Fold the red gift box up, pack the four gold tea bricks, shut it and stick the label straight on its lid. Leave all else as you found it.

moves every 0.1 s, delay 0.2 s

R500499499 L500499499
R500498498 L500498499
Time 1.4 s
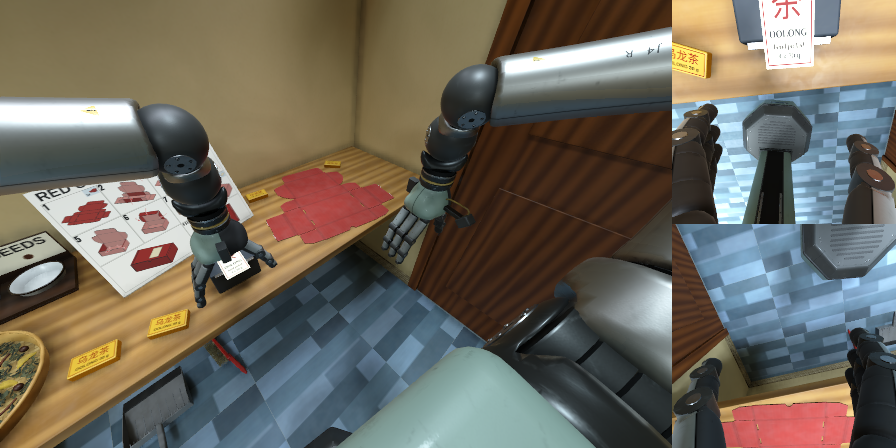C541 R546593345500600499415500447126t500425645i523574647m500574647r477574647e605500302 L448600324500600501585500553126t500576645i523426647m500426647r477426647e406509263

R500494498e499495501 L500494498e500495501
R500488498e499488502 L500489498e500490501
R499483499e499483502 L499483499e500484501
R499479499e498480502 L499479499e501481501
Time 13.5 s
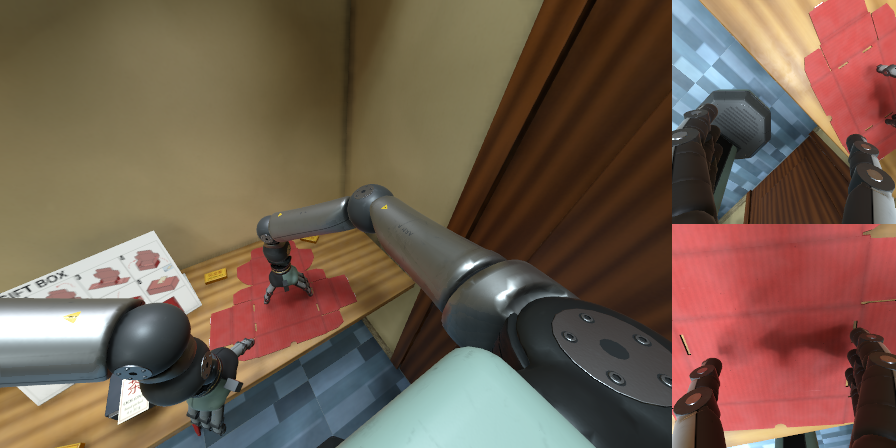C541 R458681362500600500594500534126t500425645i523574647m500574647r477574647e518571342 L446644285493597521523481595126t500576645i523426647m500426647r477426647e389536261

R501499499500501500500 L501543474507476500500e524547521
L501534480506481500500e521540514
L501524486505487500500e515530508
R501499498 L501514492502492500500e506516504
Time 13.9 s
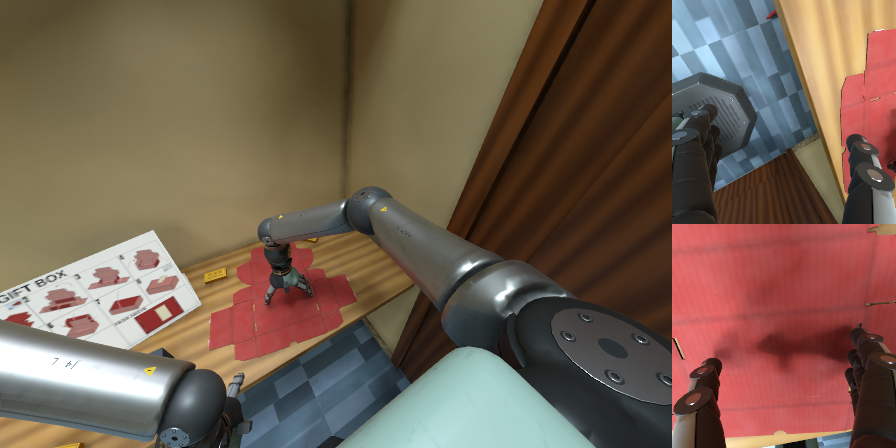C541 R458682362500600500594500534126t500425645i523574647m500574647r477574647e518572342 L446664273485595527488471595126t500576645i523426647m500426647r477426647e397556271

hold
L500499499
hold
hold
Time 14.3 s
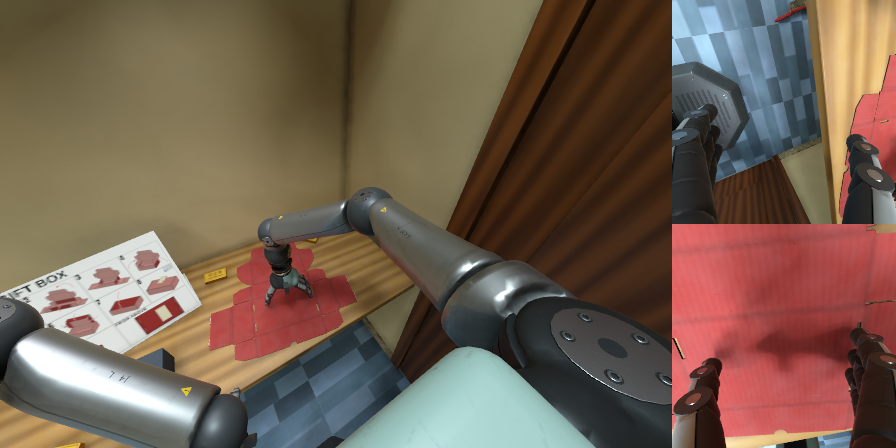C541 R458682362500600500594500534126t500425645i523574647m500574647r477574647e518572342 L446671269482594529476467591126t500576645i523426647m500426647r477426647e402565273

hold
hold
R501499500 L501499498
hold
R501499499
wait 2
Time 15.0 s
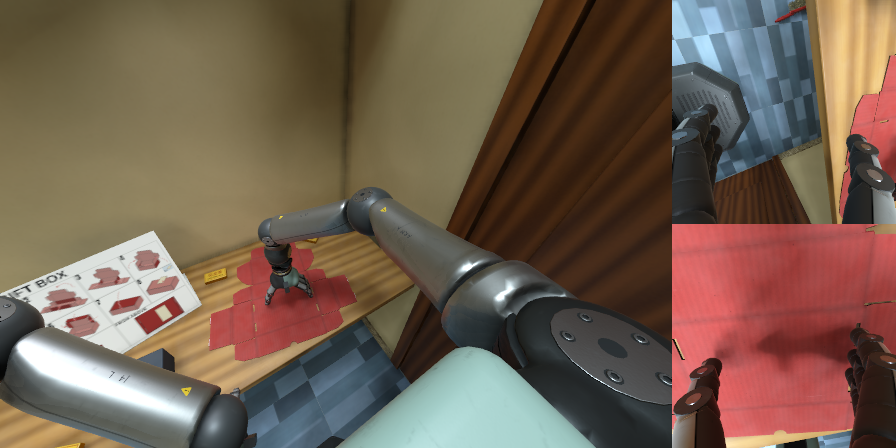C541 R458682362500600500594500534126t500425645i523574647m500574647r477574647e518572342 L446671269482594529476467591126t500576645i523426647m500426647r477426647e402564273

R500501497
R500504495
R501508495
R501511497
R501511499
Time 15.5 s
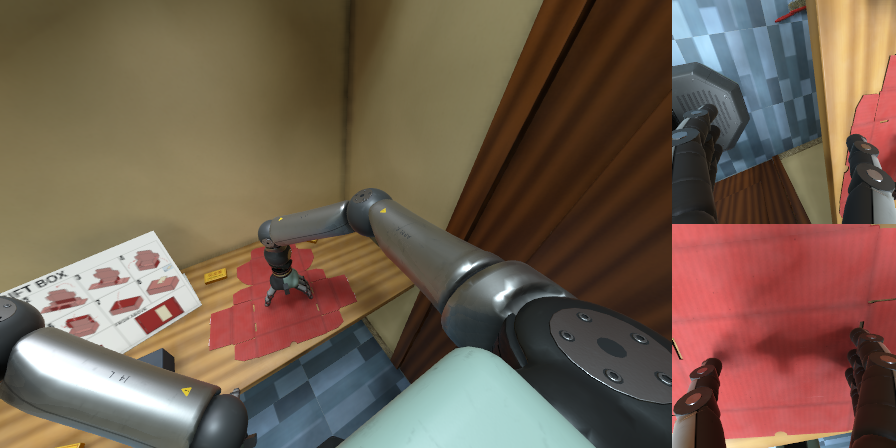C541 R458684361500600500594500534126t500425645i523574647m500574647r477574647e518573342 L446671269482594529476467591126t500576645i523426647m500426647r477426647e402564273

R500509499
R500506499
R501506499500499500500
hold
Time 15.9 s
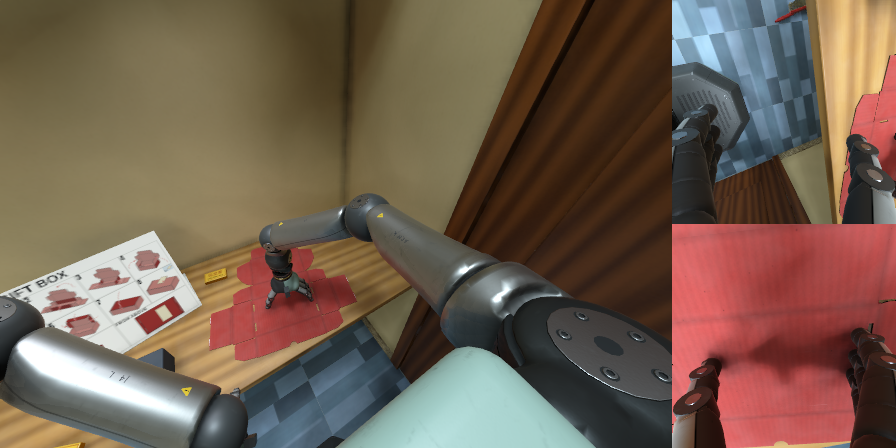C541 R457687361500600500594500533126t500424645i523575646m500575646r477575646e517575341 L446671269482594529476467591126t500576645i523426647m500426647r477426647e402565274

hold
R503506492500497500500 L500499500
R505506485500494500500r500499501
R508506476499492500500m500499501
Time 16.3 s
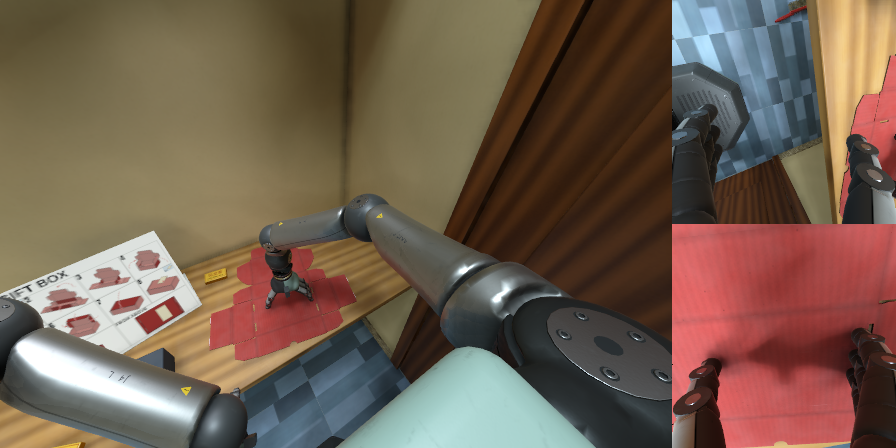C541 R458687361500600501594500535126t500424645i523575646m500575646r477575646e517575342 L446671270482594529476467591126t500576645i523426647m500426647r477426647e402564274

R510506470499491500500i500498501m500498501r500498501
R511506468500490500500i500497501m500497501r500497501
R511506468500489500500t500502501m500496501
R509506473499491499500i500496501r500496501
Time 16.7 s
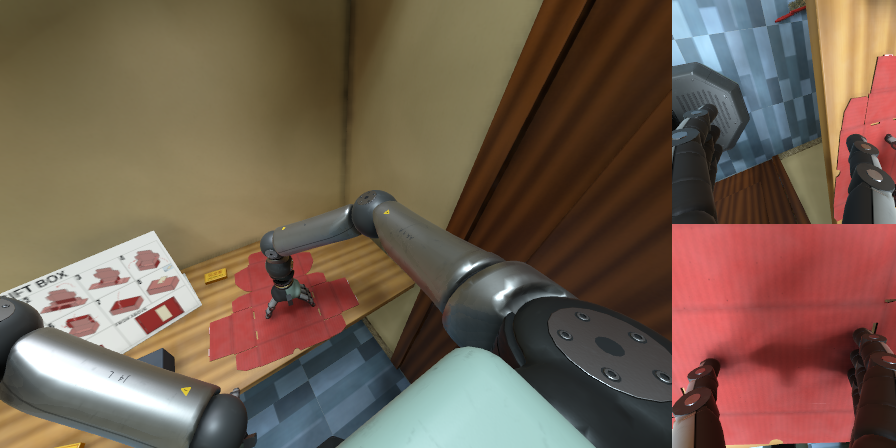C541 R460687352500600501590500544126t500423644i523576646m500576646r477576646e521574343 L446671269482594529476467591126t500576645i523426647m500426647r477426647e402564274

R507506478499493499500i500497501
R505506486499495500500t500504502m500496502
Ri500497502
Rt500505502r500496502
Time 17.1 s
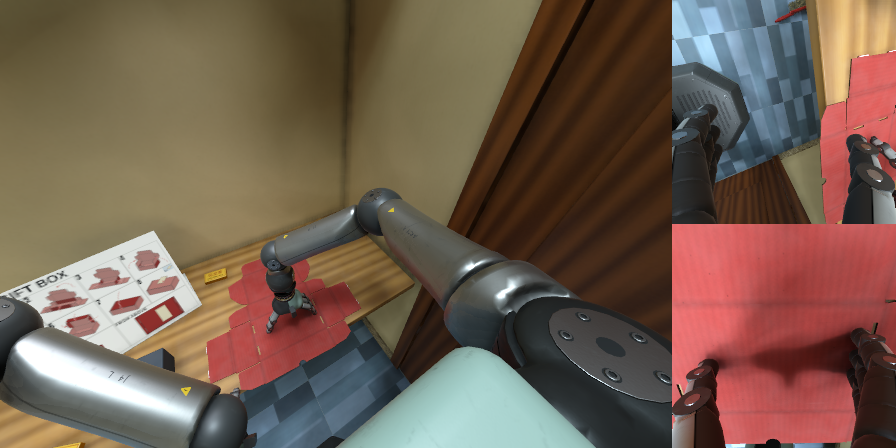C541 R463687343500600501584500554126t500422644i523574646m500575646r477575646e524573344 L446671269482594529476467591126t500576645i523426647m500426647r477426647e402564274

Rt500505502
R504506496t500506502
R505506495499497500500m500495502r500495502
R505506493499495500500t500506503
R506506492499495499500t500506503i500496501
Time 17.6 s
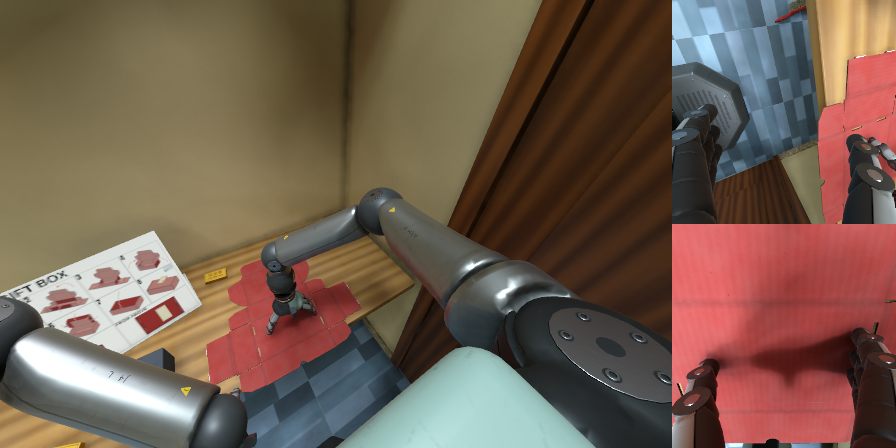C541 R463687343500600501584500555126t500423644i523575647m500575646r477575646e524573344 L446671269482594529476467591126t500576645i523426647m500426647r477426647e402564274

R506506493499495500500t500506503m500495502r500495502
R505506494499496500500t500507503m500495502
hold
Rt500507503
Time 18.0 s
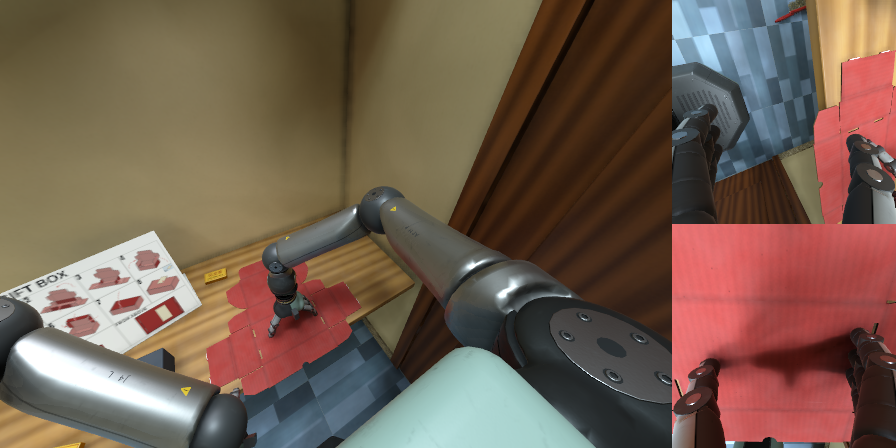C541 R464687342499600501580500560126t500423645i523574647m500574647r477574647e525573344 L446671269482594529476467591126t500576645i523426647m500426647r477426647e402564274

hold
R503505496 L502500500501500500500
R503499496t500507503 L509506503502497500500
R503490496t500507503 L518514507503494499500e527510513
R502480498t500506502i500499500m500497501 L530522514505491498500e543514518
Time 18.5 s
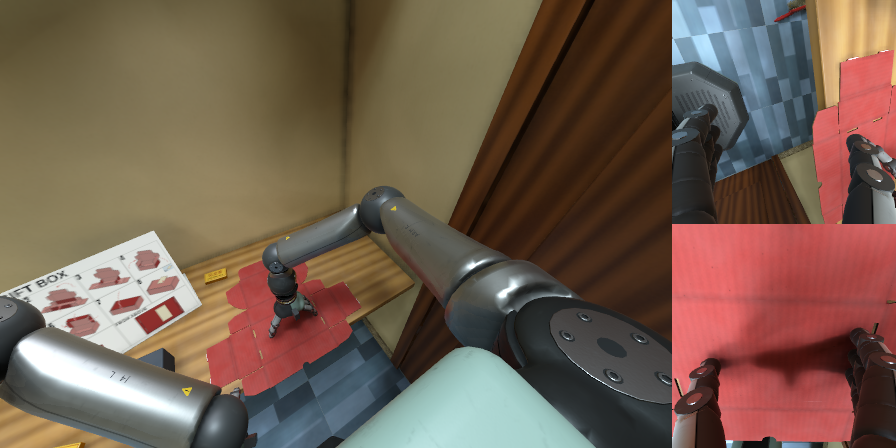C541 R464687341500600501580500560126t500424645i523573647m500574647r477574647e525572345 L446671270482594530475466591126t500576645i523426647m500426647r477426647e402565274

R502473501t500500499i500502499m500502499r500502499 L538529519507489498500e550525515
R507479508t500496498m500503499r500503499 L540530519508488498500
R512489516501501500500t500494498m500504499 L534526516507490498500
R519493528502502501500m500502499r500502499 L521521511504494499500e518525496
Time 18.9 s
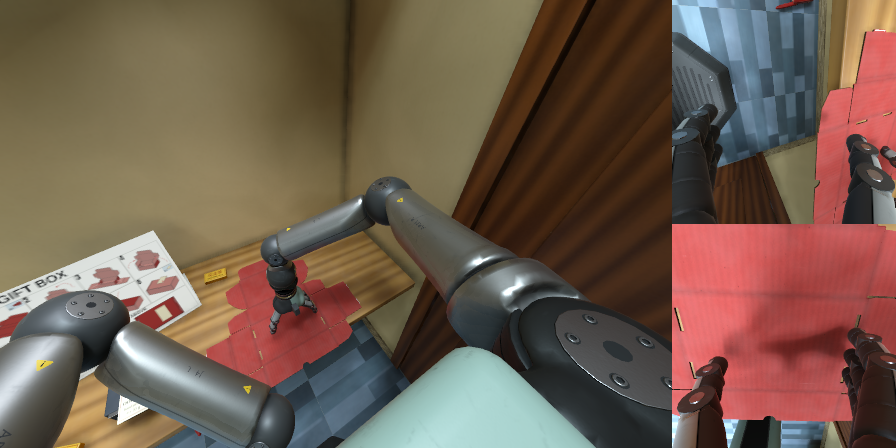C541 R465678341500600500579500561124t500430647i523572647m500571648r477571648e527568346 L459682276480592535462460583126t500576645i523426647m500426647r477426647e419572280

R524492537502502501500i500501500 L509515505502497500500e504519494
R527492540502502501500 L502507500
R528492541502502501500
R528494541503502501500
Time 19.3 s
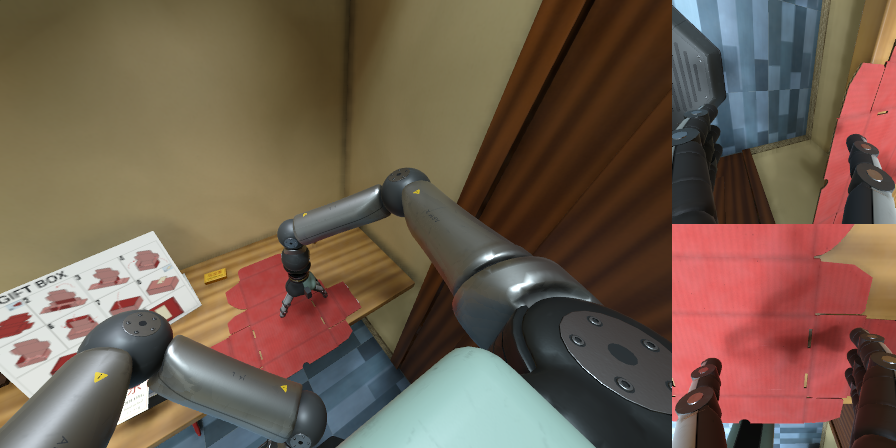C541 R473675355499600503581500559126t500424645i523574646m500573647r477574647e535564348 L467690281477590538455456578126t500576645i523426647m500426647r477426647e429584280

R528495542504503501500
R528498541504503501500
R527501542504502501500
R528504542504502501500
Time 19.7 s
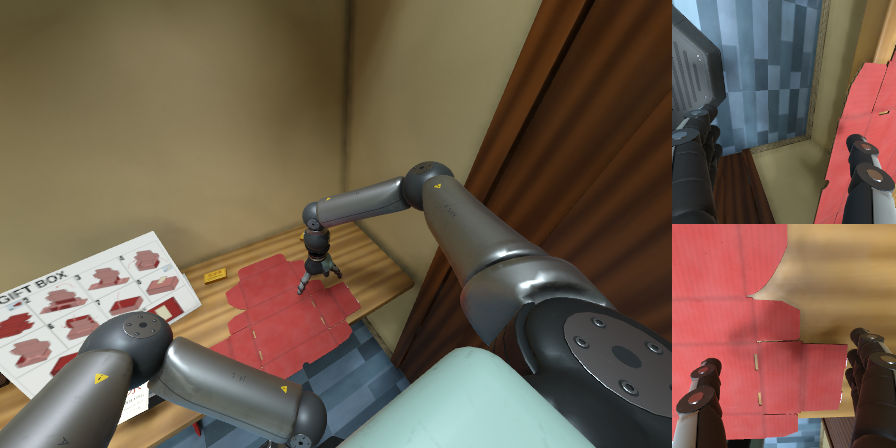C541 R487673376497600508583498555126t500424645i523574647m500574647r477574646e548561349 L467690281478590538455456578126t500576645i523426647m500426647r477426647e429584280

R528505541504503501500
R527506541505503500500
R525505539505502500500
R520504531504501501500
